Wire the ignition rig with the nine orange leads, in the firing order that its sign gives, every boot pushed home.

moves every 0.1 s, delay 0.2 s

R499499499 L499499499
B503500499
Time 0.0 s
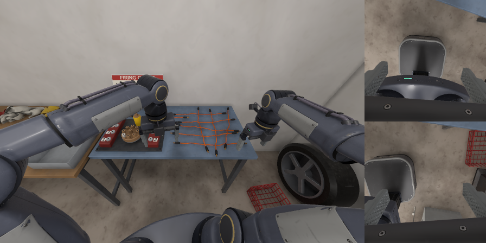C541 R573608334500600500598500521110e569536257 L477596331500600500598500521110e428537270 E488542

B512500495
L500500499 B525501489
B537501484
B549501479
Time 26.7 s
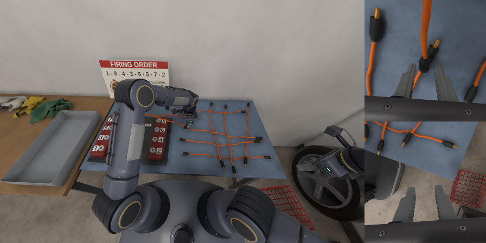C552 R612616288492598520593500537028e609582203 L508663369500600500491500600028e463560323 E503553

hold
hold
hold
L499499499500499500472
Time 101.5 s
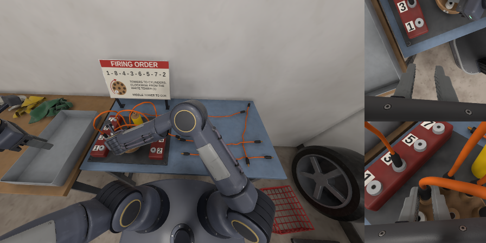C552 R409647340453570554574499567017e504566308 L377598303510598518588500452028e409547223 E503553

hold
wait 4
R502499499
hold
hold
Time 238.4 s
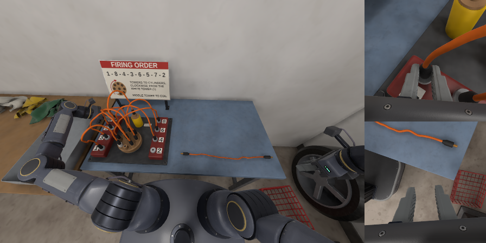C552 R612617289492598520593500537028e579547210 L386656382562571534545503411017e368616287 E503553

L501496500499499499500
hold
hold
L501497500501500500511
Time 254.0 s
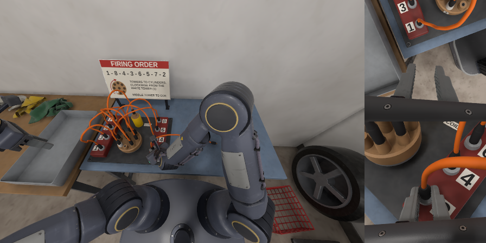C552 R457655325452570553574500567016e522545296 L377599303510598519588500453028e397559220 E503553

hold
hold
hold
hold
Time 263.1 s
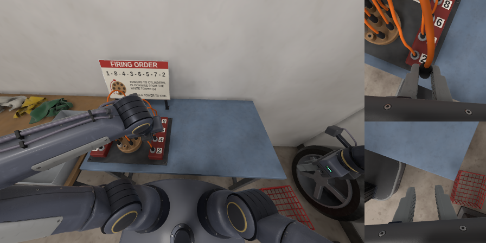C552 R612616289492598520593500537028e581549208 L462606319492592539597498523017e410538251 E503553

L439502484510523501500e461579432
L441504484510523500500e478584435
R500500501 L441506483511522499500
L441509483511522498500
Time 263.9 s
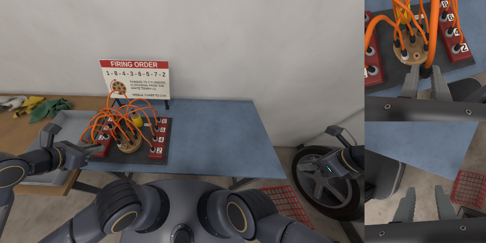C552 R612616289492598520593500537028e581549209 L414611305529575560590498457017e384604207 E503553

L499529518502505499500e505489494
L510532526501502500500e502473498
L516534529e499463505
L518534529e492470514
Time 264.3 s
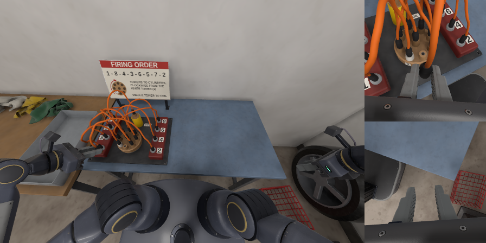C552 R612616289492598520593500537028e581549209 L410622310539571559584499445017e385612204 E503553

L517533528
L515527524
L512521520
L508514514
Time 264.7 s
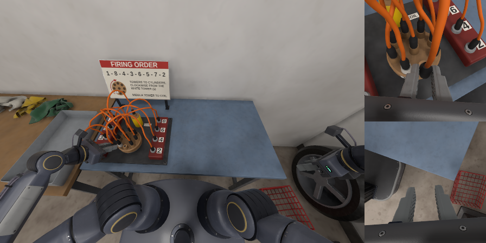C552 R612616289492598520593500537028e581549209 L417636321539571559583500445017e382601209 E503553

L504508508
L502504504
hold
hold
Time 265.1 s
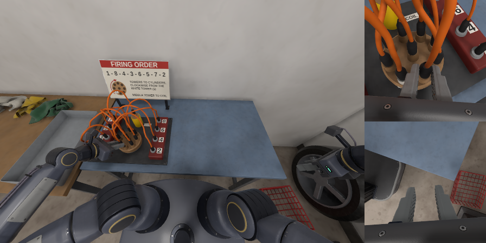C552 R612616289492598520593500537028e581549209 L420641326539571559584500445017e378599216 E503553

L500499500
hold
L501502501501500500500
L501505502
L501507502501500500500
L500507501
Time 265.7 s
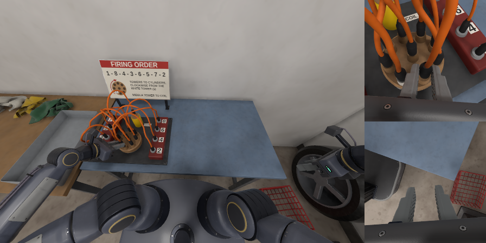C552 R612616289492598520593500537028e581549209 L420642327539570560584500445017e377599216 E503553

L500509501
L500511500499500500500
L500509500
hold
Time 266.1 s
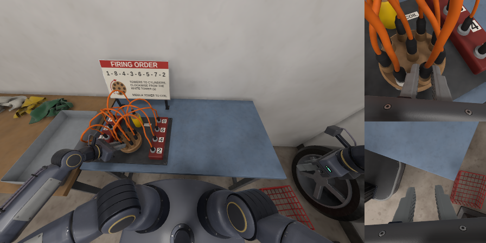C552 R612616289492598520593500537028e581549209 L420645327539570560584500445017e377600217 E503553

L500503500499500501500
hold
hold
L500507500498500501500
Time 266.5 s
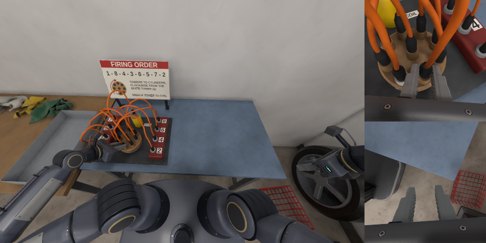C552 R612616289492598520593500537028e581549209 L420646327539570560584500445017e377601217 E503553

L500511500
L500514500
L500516501497500501500e496501506
L500515501e496499508
Le496498505
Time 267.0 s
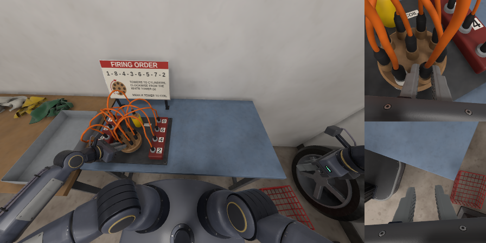C552 R612616289492598520593500537028e581549209 L420647327539569561584501445017e376601217 E503553

Re501502499 L500508500497500501500
L500502500498500500500
L500499500499500500500
L500497500
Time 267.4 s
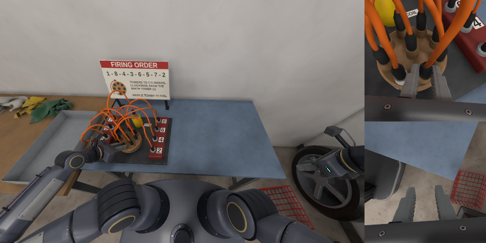C552 R612617289492598520593500537028e581549209 L420648327539570561584501445017e376602217 E503553

hold
L500496500
hold
hold
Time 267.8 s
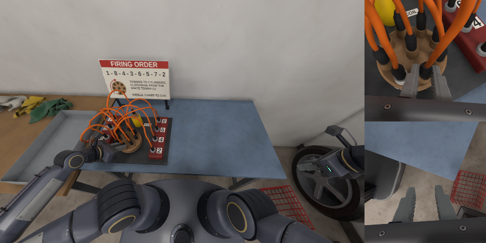C552 R612616289492598520593500537028e582549208 L420647327539570560584500445017e377601217 E503553

L500498500501500499511
L500499500
hold
L500500499500500500500
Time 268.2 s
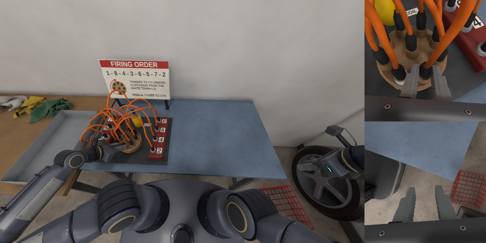C552 R612616289492598520593500537028e582549208 L420648327539570560584500445017e377601217 E503553

hold
hold
hold
hold
hold
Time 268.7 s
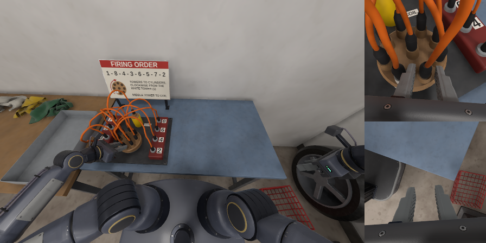C552 R612616289492598520593500537028e582549208 L420647327539570560584500445028e377602217 E503553

hold
L501500501
hold
L501501501
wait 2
L499496497
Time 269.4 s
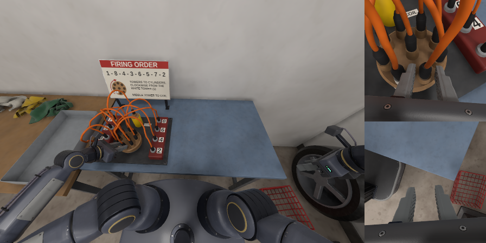C552 R612616289492598520593500537028e582549208 L420648327539570560584500445028e376601217 E503553

L496491493
L493484488
L490478484
L487472480e517505476
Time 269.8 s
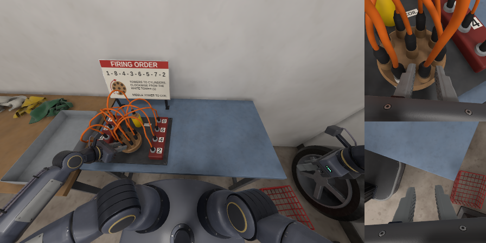C552 R612616289492598520593500537028e582549208 L420646326539570560584500445028e378601215 E503553

L485468477e519504476
L484465475
L485466475e523489478
L484465476e523485480
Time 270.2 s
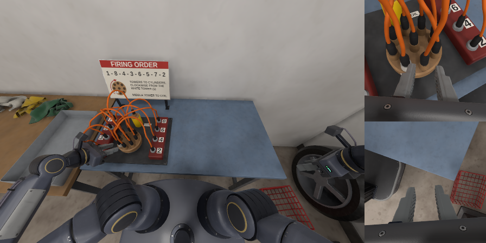C552 R612616289492598520593500537028e582549208 L414635318539570560584500446028e384603205 E503553

L484465477499500501500e518487486
L483462480496499502500e511483495
L482459484492499504500e506470503
L479456490488498507500e502455514
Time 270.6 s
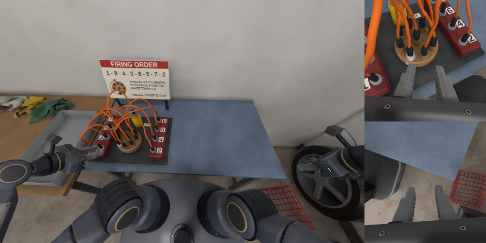C552 R612616289492598520593500537028e581549209 L408621308538570560584501446028e393598197 E503553

L476454495484498509500e500444525
L468461499480497511500e500440534
L461473502479497512500e500445539
L456489504480497511500e499455539
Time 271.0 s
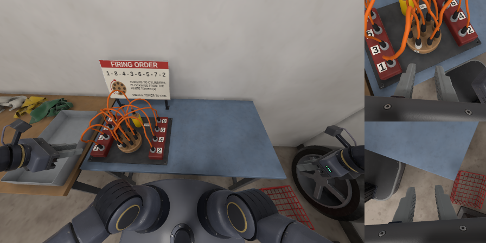C552 R612616289492598520593500537028e582549209 L399603302530582549585500448028e395582202 E503553

L458502504483497509500e499468533
L467508503487498508500e499479525
L479509502492498505500
L489506501496499503500
